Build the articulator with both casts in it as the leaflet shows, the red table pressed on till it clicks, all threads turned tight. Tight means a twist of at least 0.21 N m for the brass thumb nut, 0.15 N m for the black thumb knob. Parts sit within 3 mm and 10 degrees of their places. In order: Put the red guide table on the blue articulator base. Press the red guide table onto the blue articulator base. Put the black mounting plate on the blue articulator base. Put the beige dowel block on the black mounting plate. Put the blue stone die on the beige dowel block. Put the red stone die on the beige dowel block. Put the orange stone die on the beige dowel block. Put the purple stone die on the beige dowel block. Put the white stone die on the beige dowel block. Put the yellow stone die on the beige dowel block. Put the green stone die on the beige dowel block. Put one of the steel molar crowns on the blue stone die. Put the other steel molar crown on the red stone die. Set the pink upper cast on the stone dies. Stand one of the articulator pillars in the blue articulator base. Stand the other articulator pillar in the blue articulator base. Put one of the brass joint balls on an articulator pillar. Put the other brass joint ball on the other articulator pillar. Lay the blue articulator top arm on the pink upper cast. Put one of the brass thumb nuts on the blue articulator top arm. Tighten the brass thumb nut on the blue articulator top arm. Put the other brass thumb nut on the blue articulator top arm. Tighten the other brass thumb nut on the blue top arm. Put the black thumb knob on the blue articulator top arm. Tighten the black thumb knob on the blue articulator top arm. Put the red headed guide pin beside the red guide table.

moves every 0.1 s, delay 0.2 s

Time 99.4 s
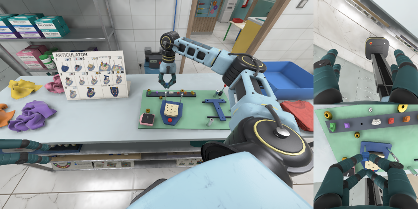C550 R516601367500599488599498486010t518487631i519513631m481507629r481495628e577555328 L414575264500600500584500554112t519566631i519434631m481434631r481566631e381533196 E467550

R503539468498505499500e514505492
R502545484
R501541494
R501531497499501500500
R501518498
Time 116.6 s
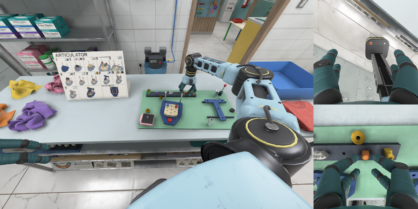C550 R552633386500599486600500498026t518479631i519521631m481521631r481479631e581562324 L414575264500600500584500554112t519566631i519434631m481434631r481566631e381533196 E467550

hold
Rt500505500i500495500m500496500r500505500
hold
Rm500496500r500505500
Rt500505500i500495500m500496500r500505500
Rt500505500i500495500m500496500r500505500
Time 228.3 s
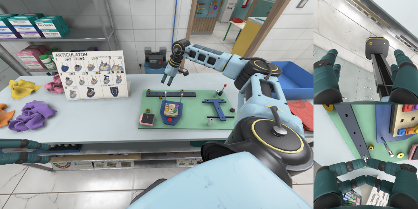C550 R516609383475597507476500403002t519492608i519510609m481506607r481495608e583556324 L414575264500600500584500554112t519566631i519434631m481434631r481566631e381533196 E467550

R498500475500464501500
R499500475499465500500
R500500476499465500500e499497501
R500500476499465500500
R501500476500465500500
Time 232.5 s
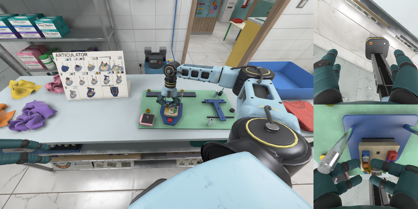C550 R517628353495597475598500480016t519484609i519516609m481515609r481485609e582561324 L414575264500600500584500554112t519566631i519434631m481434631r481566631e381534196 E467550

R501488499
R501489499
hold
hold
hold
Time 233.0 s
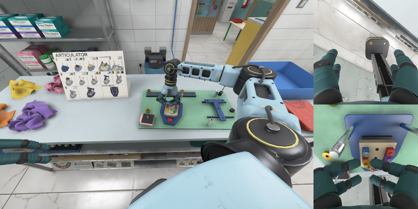C550 R517624353495597475598500480016t519484609i519516609m481515609r481484609e583560324 L414575264500600500584500554112t519566631i519434631m481434631r481566631e381534196 E467550

hold
R500491499t500492500i500508500m500509500r500492500
R502482500
R511470503501500500500
R523465507502500500500
R541471512503500499500m500501500
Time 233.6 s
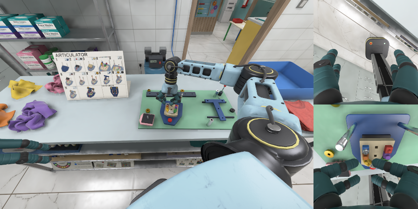C550 R517620353495597475598500479028t519477609i519522609m481522609r481478609e584559323 L414575264500600500584500554112t519566631i519434631m481434631r481566631e381534196 E467550

R557484517504500499500i500501500
R567494521505501498500
R571500523506501498500
R572501523507501498500
R573502523507500498500
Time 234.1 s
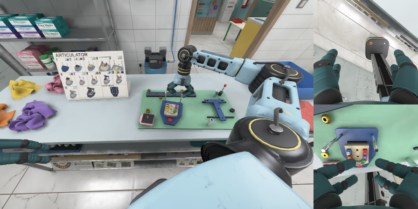C550 R538611360495598481598501479032t519476609i519524609m481524609r481476609e595555314 L414575264500600500584500554112t519566631i519434631m481434631r481566631e381534196 E467550

R573502523506500498500
R572502523506501498500
R572502523507501498500
R572502523507501498500
R572504523507500497500
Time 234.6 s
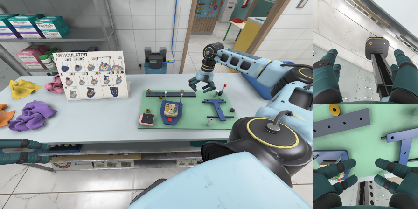C550 R569612370497599489598501478032t519476609i519524609m481524609r481476609e603552305 L414575264500600500584500554112t519566631i519434631m481434631r481566631e381534196 E467550

R569508522507500497500
R557521518506500498500
R542533513505501498500
R525536507
R511531503
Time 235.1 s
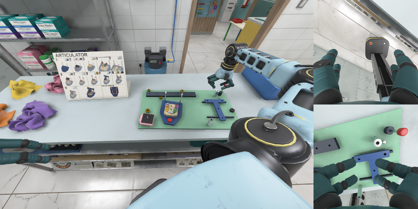C550 R598617379498600498597501477032t519476609i519524609m481524609r481476609e603552305 L414575264500600500584500554112t519566631i519434631m481434631r481566631e381534196 E467550

R503519500
hold
hold
hold
hold
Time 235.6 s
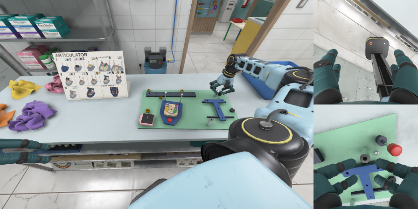C550 R602627381500600500597500477032t519476609i519524609m481524609r481476609e602553306 L414575264500600500584500554112t519566631i519434631m481434631r481566631e381534196 E467550

R499508499
R499516499
R499522499
R499521499
R500515498
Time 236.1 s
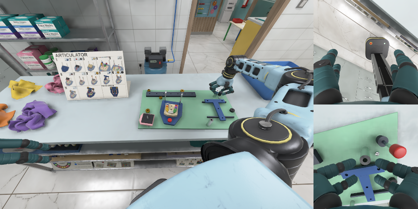C550 R602631381500600500597500477032t519476609i519524609m481524609r481476609e601555308 L414575264500600500584500554112t519566631i519434631m481434631r481566631e381534196 E467550

hold
hold
R499499499
hold
hold
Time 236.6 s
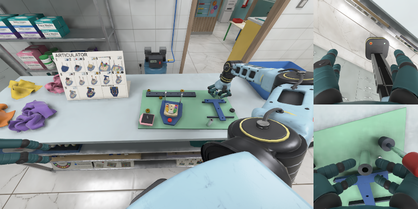C550 R602636381500600500597500477032t519476609i519524609m481524609r481476609e600555308 L414575264500600500584500554112t519566631i519434631m481434631r481566631e381534196 E467550

Rt500512500i500489500m500488500r500511500
Rt500502499i500497499m500497499r500502499
Rt500504500i500496500m500496500r500504500
Rt500505500i500495500m500495500r500505500
Rt500505500i500495500m500495500r500505500
Rt500505500i500495500m500495500r500505500
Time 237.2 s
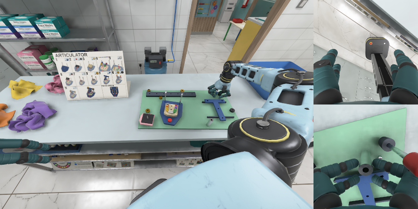C550 R602636381500600500597500477020t519482609i519518609m481518609r481481609e600555308 L414575264500600500584500554112t519566631i519434631m481434631r481566631e381534196 E467550

Rt500501499i500499499m500499500r500501500
Rt500503498i500495497m500497498r500503498
Rt500505496i500492495m500495496r500505496
Rt500506496i500491494m500494495r500506495
Rt500506496i500491494m500494496r500505496
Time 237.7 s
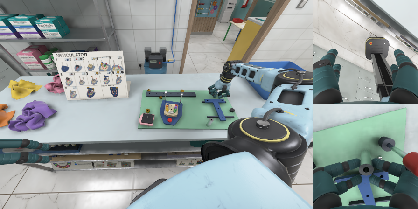C550 R602636381500600500597500477015t519485609i519516609m481513608r481487607e600556308 L414575264500600500584500554112t519566631i519434631m481434631r481566631e381534196 E467550

Rr500503499
Rt500506497m500498500
hold
hold
R500493498
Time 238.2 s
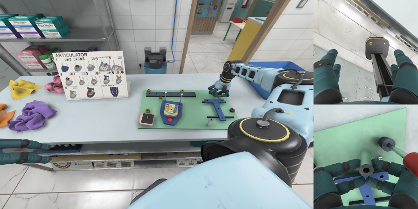C550 R602636381500600500597500477014t519486609i519516609m481507604r481492605e600556308 L414575264500600500584500554112t519566631i519434631m481434631r481566631e381534196 E467550

R501489498
R507488495
R515492491500502500500
R522496487500503500500
R525498485500503500500
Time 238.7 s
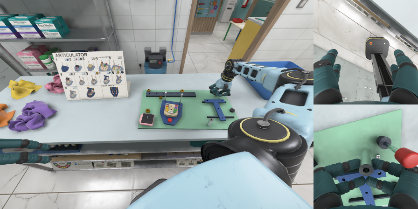C550 R604633380500600500597500476014t519486609i519516609m481507605r481492605e602554307 L414575264500600500584500554112t519566631i519434631m481434631r481566631e381534196 E467550

R523499486500503500500
R519499488
hold
R505499496
hold
